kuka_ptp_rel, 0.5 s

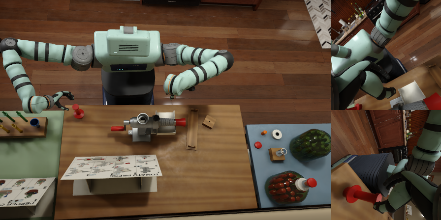R joints 103 119 -88 124 -63 110 -9, 326 -310 916, 17 55 -82, -95 30 0, 45, tips 12 11 104, 18 69 106, 3 68 106. L joints 149 75 -93 109 -77 132 33, 378 179 1076, 26 11 -96, 94 19 27, 24, tips 13 -21 104, 17 -57 105, 3 -58 105. Torso joints 112. Base. Camera 895 -32 2173, -37 15 -92, 11 99 12

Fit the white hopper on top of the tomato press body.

R: PTP_REL {A1 -2.29, A2 -3.04, A3 -2.03, A4 1.99, A5 2.34, A6 -9.04, A7 3.82}
R: GRIP(45.8)
L: GRIP(24.7)
